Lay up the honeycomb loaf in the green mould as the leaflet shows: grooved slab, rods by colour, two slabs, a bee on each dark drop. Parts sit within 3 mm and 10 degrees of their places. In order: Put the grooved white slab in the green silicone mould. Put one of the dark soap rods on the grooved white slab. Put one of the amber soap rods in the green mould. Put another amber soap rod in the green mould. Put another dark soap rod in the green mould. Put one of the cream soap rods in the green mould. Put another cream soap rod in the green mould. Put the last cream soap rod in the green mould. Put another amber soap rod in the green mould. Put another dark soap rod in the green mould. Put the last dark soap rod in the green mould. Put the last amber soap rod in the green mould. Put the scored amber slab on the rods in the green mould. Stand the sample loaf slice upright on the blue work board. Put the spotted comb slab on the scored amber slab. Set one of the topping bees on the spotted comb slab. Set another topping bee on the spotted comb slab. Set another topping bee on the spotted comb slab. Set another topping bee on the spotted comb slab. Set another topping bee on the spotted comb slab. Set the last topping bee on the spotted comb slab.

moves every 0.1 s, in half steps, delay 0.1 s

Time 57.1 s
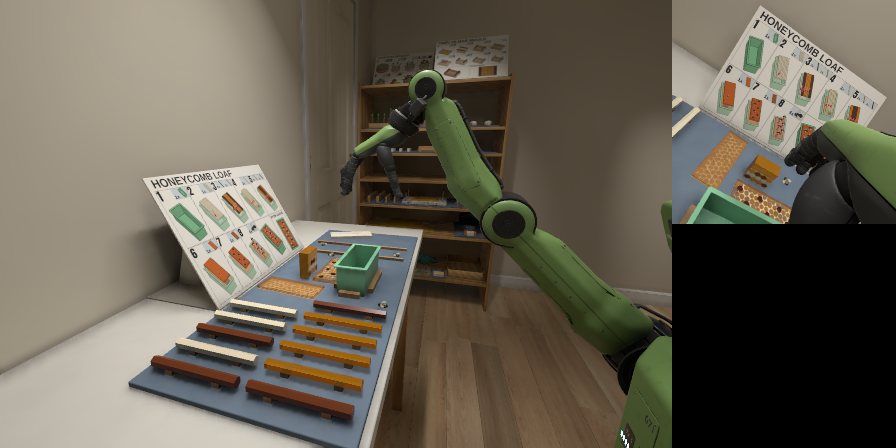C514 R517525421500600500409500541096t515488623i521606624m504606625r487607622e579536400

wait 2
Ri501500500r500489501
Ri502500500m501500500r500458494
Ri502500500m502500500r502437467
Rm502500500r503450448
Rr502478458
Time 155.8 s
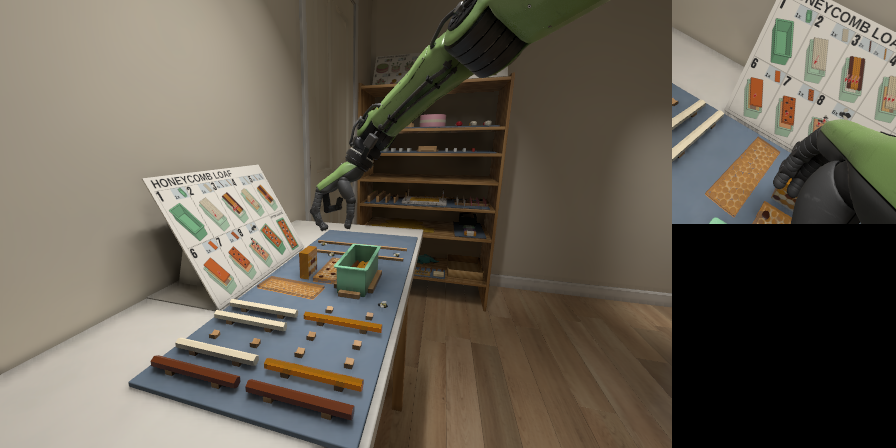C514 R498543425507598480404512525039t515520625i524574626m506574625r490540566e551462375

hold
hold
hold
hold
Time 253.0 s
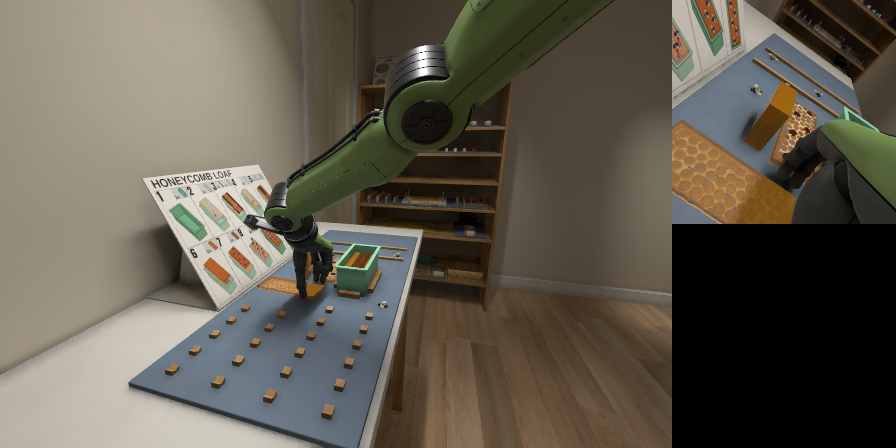C514 R485576413500600501541499591061t515509625i524585626m507585625r490540566e524489349

R500508500
R502502500500500502500
hold
hold
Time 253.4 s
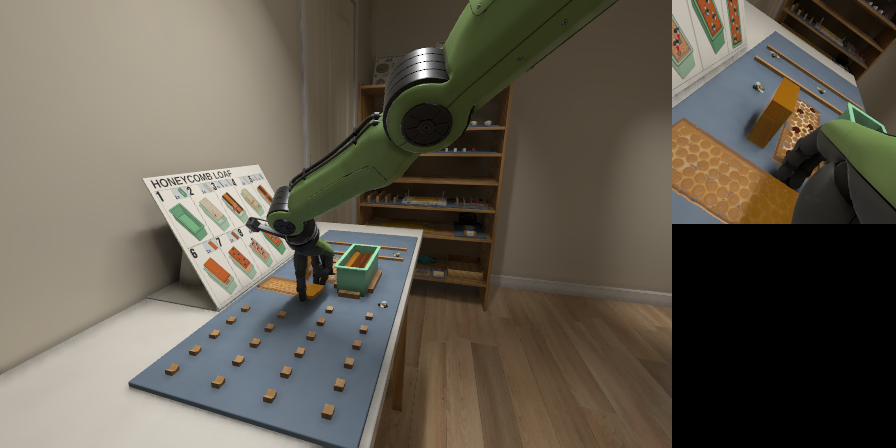C514 R484577413499600501541500591061t515509625i524585626m507585625r490540566e524489349

Rt500506500i500496500m500496500
Rm500495501
Ri500496500m500495500
Rt501500500i500495500m500495500
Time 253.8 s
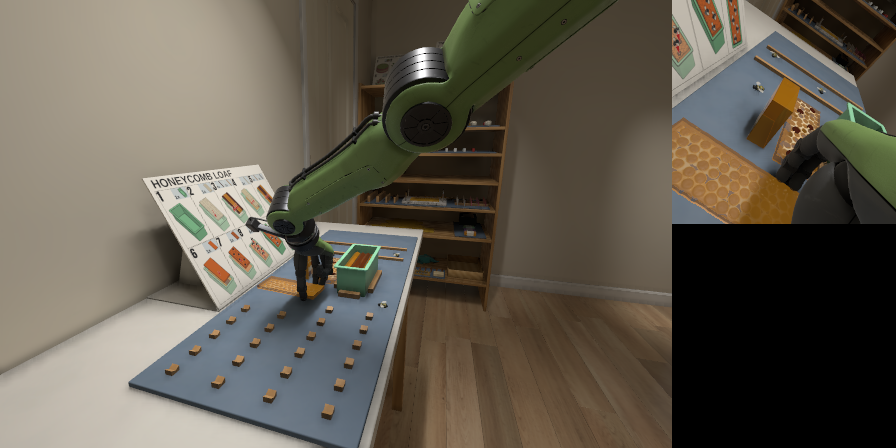C514 R484577413499600501541499591055t515512625i524582626m507582625r490540566e523489349

Rt501502500i500499500m500498500r500500499
Rt501504500i500499500r500501498
Rt500506500r500500497
Rr500500497
R500500500500498500500i500498499m500498499r500500497
hold
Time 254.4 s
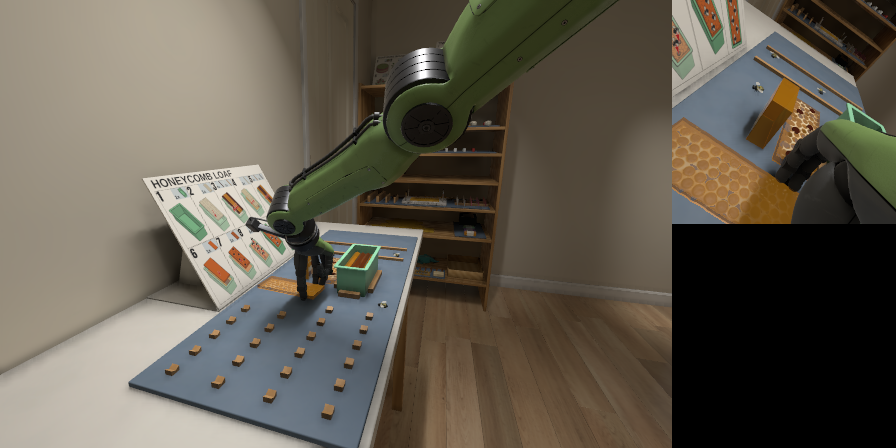C514 R485577413499600501541499591054t515512625i524581626m507581626r490540563e524489349

hold
Rt500506499i500497500m500497500r500501499
R500498498t500512498i499494500m499494499
R500492498502500498500t501518498i499491500m499491499r500501498
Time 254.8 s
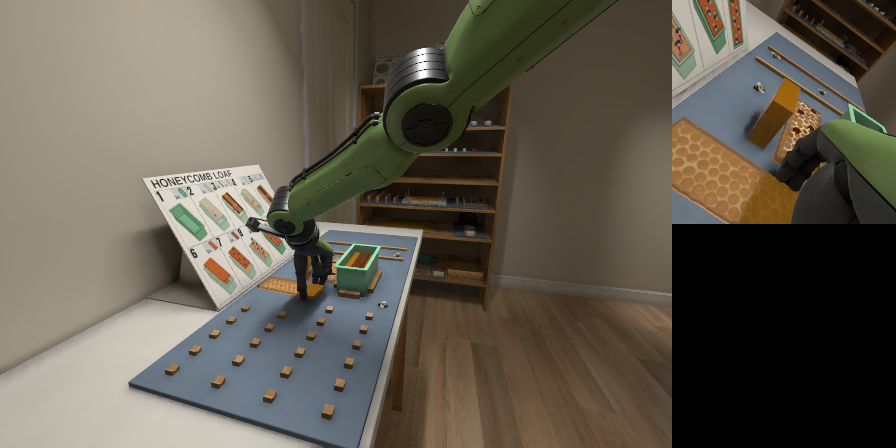C514 R484577414499600501540499592054t515512625i524581625m507581625r490541561e524489349

R500484500505500495500r500501497
R502474502507500493500t501518497i500490499m500490498
R503466508509500493500t501518497r500501497
R513460528511500493500m500491498
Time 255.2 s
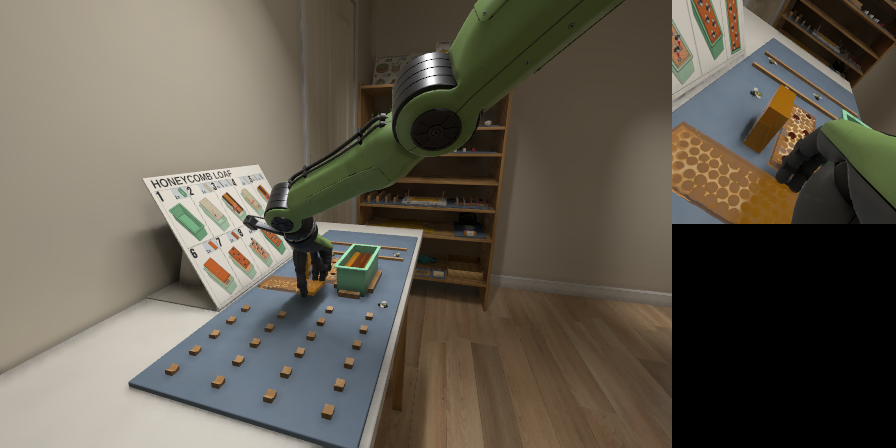C514 R485574414502600504540496592052t515513624i524580626m506580625r490542558e527491350

R522454551513498494500
R530448568515496494500
R533446573517492492500
R535444577519486492500
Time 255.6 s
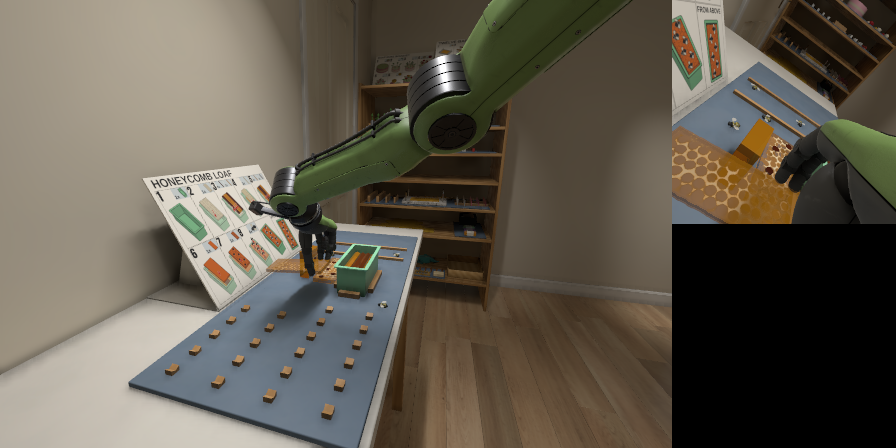C514 R489564424506599513538485591052t514513624i524580625m507580625r490543556e533489356

R530446580521478493500
R526452582523468495500
R522458579523460495500
R515468570519454496500
